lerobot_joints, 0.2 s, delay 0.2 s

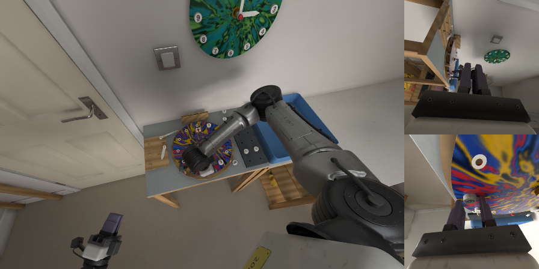R joints 67 43 -103 122 68 -99 20, 334 -221 44, -18 -37 -91, 90 -43 0, 31. L joints 70 59 -124 117 81 43 -115, 418 163 118, 57 -82 2, -1 1 100, 8. Torso joints 468. Base. Head -43 59. Camera 209 -46 693, 37 -35 -86, -69 -73 0
{"right_j1.pos": 67.4, "right_j2.pos": 42.5, "right_j3.pos": -103.3, "right_j4.pos": 121.7, "right_j5.pos": 68.5, "right_j6.pos": -98.5, "right_j7.pos": 20.2, "right_grip.pos": 33, "left_j1.pos": 70.0, "left_j2.pos": 58.7, "left_j3.pos": -124.3, "left_j4.pos": 117.5, "left_j5.pos": 81.2, "left_j6.pos": 42.6, "left_j7.pos": -114.6, "left_grip.pos": 8, "t1.pos": 467.6, "forward.pos": 0.0, "left.pos": 0.0, "turn_left.pos": 0.0, "pan.pos": -43.4, "tilt.pos": 59.5}

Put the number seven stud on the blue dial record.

{"right_j1.pos": 68.5, "right_j2.pos": 43.4, "right_j3.pos": -102.6, "right_j4.pos": 122.6, "right_j5.pos": 69.6, "right_j6.pos": -99.4, "right_j7.pos": 19.8, "right_grip.pos": 36, "left_j1.pos": 69.9, "left_j2.pos": 58.6, "left_j3.pos": -124.3, "left_j4.pos": 117.4, "left_j5.pos": 81.3, "left_j6.pos": 42.6, "left_j7.pos": -114.6, "left_grip.pos": 10, "t1.pos": 467.7, "forward.pos": 0.0, "left.pos": 0.0, "turn_left.pos": 0.0, "pan.pos": -43.5, "tilt.pos": 59.4}
